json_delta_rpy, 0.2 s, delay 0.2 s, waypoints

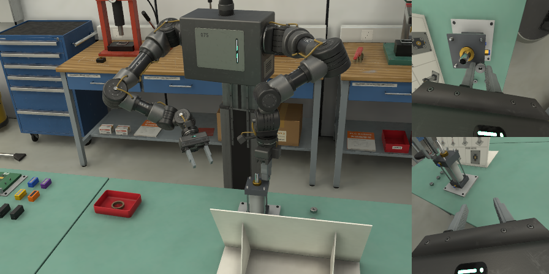R 453 53 128, 60 63 -50, 73 -69 0, 58. L 512 329 171, 0 0 -100, -100 0 0, 23. Camera 1760 750 1018, -79 -41 -47, -43 90 -6

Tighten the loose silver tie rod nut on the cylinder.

{"right": {"position": {"x": 0.5, "y": 0.6, "z": -0.2}, "rotation": {"roll": -0.1, "pitch": 0.1, "yaw": 0.1}}, "left": {"position": {"x": 0.5, "y": 0.0, "z": 0.6}, "rotation": {"roll": 0.3, "pitch": 0.3, "yaw": -54.3}, "grip": 0.00}}
